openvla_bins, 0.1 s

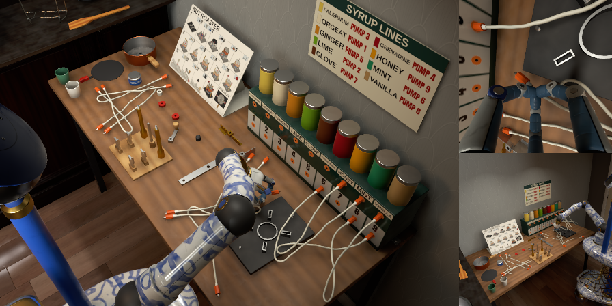R 122 140 1551, 51 47 72, -83 50 26, 0, tips 0 -5 135, 7 5 135, -7 4 136. Base. Camera 1324, 0 -65 -76

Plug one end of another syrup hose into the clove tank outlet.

128 123 139 128 122 119 1 128 128 128 128 128 128 128 128 128 128 128 128
